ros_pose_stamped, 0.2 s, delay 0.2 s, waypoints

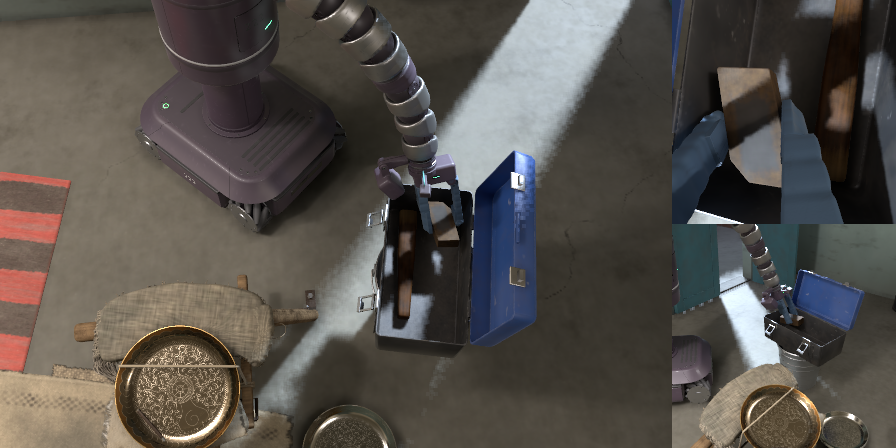R 694 -18 352, 40 -19 -90, -63 -76 -12, 56. Camera 1014 -798 1938, -28 36 -89, 77 63 1
pose: {position: {x: 0.6937, y: -0.0184, z: 0.3524}, orientation: {x: 0.911, y: -0.344, z: 0.228, w: 0.017}}
gripper: {position: 0.0555}

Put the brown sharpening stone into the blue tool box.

pose: {position: {x: 0.6868, y: -0.0178, z: 0.3024}, orientation: {x: 0.920, y: -0.327, z: 0.215, w: -0.008}}
gripper: {position: 0.0463}
